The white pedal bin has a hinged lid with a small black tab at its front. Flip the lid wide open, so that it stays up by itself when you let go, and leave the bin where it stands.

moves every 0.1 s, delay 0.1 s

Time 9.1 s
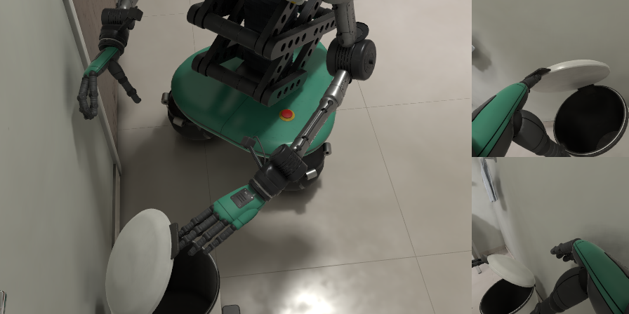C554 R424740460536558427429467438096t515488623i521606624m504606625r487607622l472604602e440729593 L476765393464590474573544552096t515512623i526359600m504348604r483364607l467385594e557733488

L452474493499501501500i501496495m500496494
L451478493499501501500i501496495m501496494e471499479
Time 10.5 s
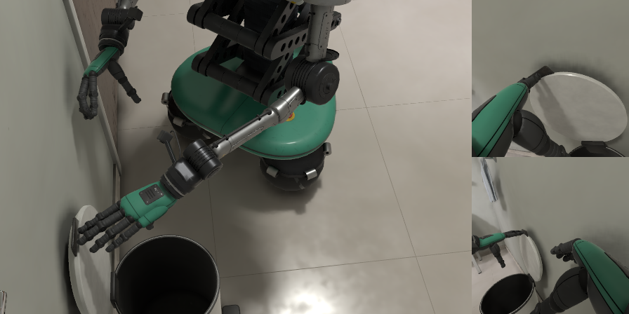C554 R424740460537558427429467438096t515488623i521606624m504606625r487607622l472604602e440729593 L436753387461588474573547549096t515512623i527357598m505348603r483364607l467385594e535728468

L505500504
L512499508
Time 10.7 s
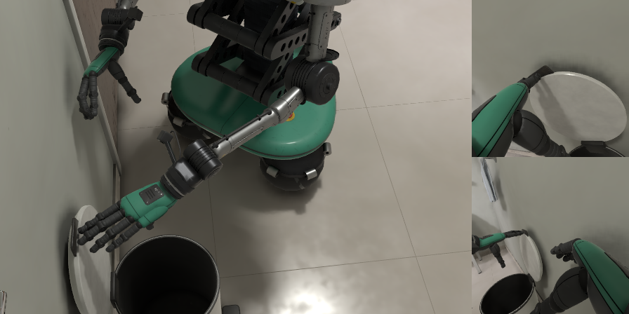C554 R424740460537558427429467438096t515488623i521606624m504606625r487607622l472604602e440729593 L437753387461588474573547549096t515512623i527357598m505348603r483364607l467385594e536728468

L521498514
L528497518
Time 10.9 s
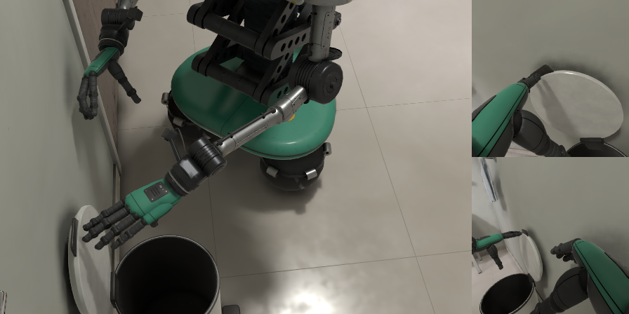C554 R424740460537558427429467438096t515488623i521606624m504606625r487607622l472604602e440729593 L441752390461588474573547549096t515512623i527357598m505348603r483364607l467385594e540729471

L535496522
L538495524
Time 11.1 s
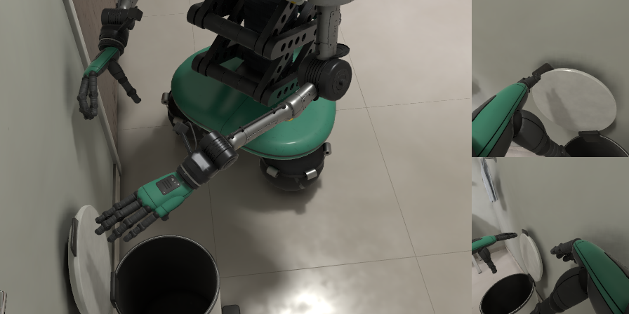C554 R424740460537558427429467438096t515488623i521606624m504606625r487607622l472604602e439729593 L448752394461588473573547549096t515512623i527357598m505348603r483364607l467385594e547731475

L536494524
L531493520
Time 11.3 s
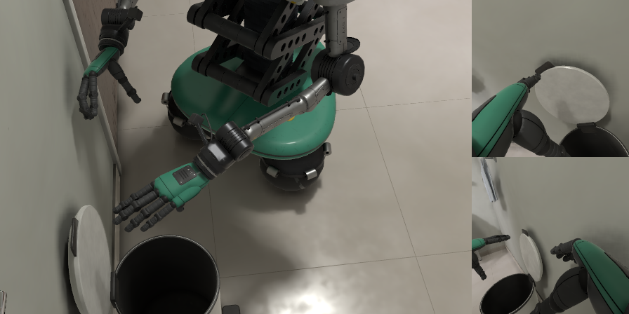C554 R424740460537558427429467438096t515488623i521606624m504606625r487607622l472604602e439728593 L455751400461588473573547549096t515512623i527357598m505348603r483364607l467385594e554731479

L523494515
L515496510
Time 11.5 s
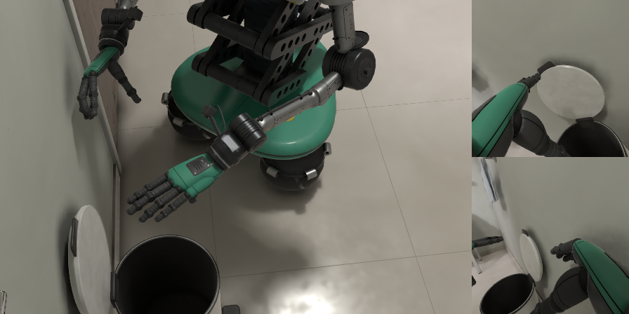C554 R424740460537558427429467438096t515488623i521606624m504606625r487607622l472604602e439728593 L460749403461588473573547549096t515512623i527357598m505348603r483364607l467385594e560731482

L507498505
hold
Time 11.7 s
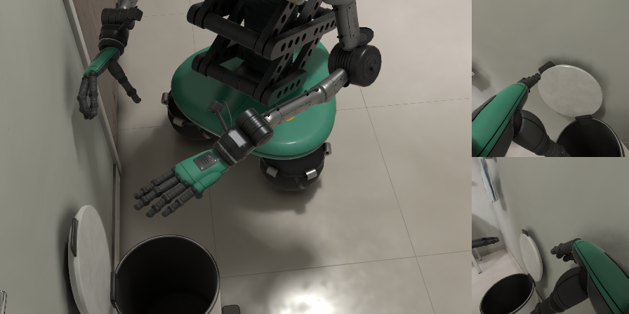C554 R424740460537558427429467438096t515488623i521606624m504606625r487607622l472604602e439729593 L462749404461588473573547549096t515512623i527357598m505348603r483364607l467385594e561731483

hold
hold
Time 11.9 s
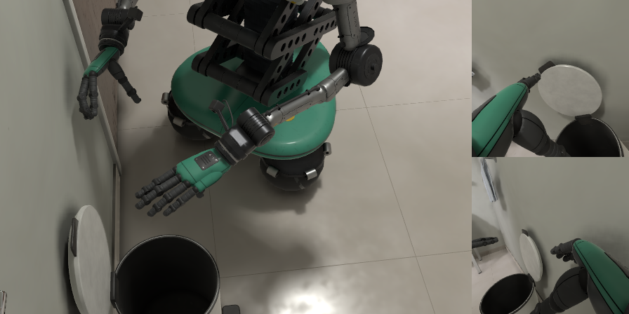C554 R424740460537558427429467438096t515488623i521606624m504606625r487607622l472604602e440729593 L462749404461588474573547549096t515512623i527357598m505348603r483364607l467385594e561731483

hold
hold
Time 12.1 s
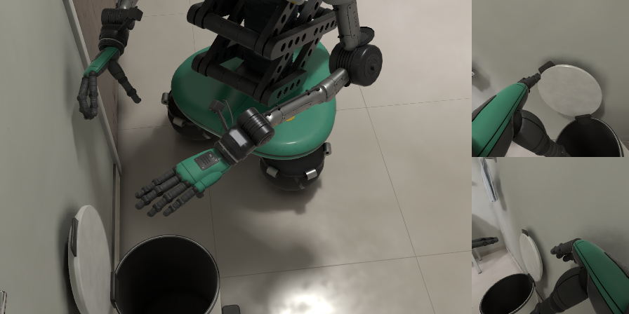C554 R424740460537558427429467438096t515488623i521606624m504606625r487607622l472604602e440729593 L462749404461588474573547549096t515512623i527357598m505348603r483364607l467385594e561731483

hold
hold
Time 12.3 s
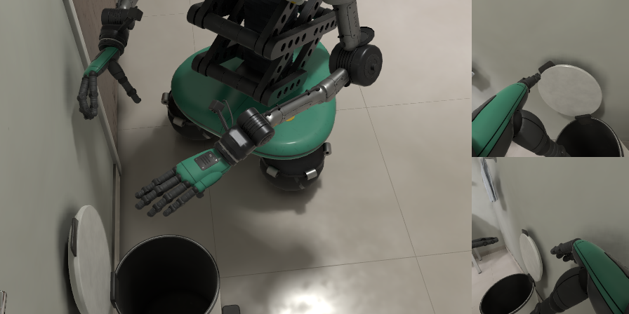C554 R424740460537558427429467438096t515488623i521606624m504606625r487607622l472604602e440729593 L462749404461588474574547549096t515512623i527357598m505348603r483364607l467385594e561731483

hold
hold
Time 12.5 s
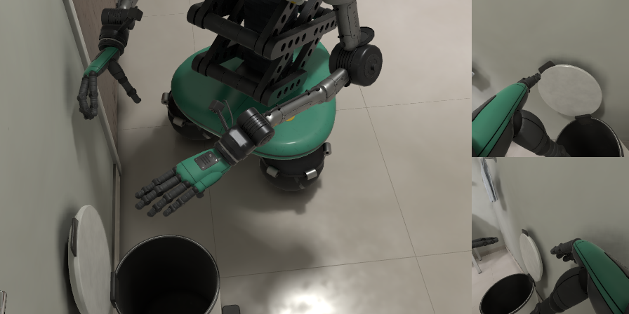C554 R424740460537558427429467438096t515488623i521606624m504606625r487607622l472604602e440729593 L462749404461588474574547549096t515512623i527357597m505348603r483364607l467385594e561731483

done
